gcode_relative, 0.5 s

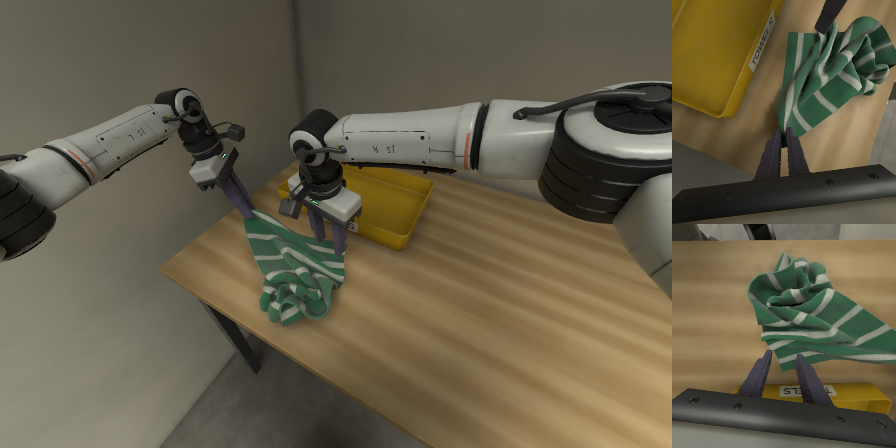R 522 58 888, 12 -4 -99, 54 84 3, 44. L 615 273 880, 2 -26 -97, -100 -10 1, 11. Base. Head 6 45. Camera 151 8 1317, 71 7 -70, 10 -100 0

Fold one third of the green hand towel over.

T1 G91 G1 X16.2 Y-2.5 Z11.9 A2.8 B4.8 C-17.3 S45.8
T2 G91 G1 X0.0 Y0.0 Z0.0 A0.0 B0.0 C0.0 S5.0
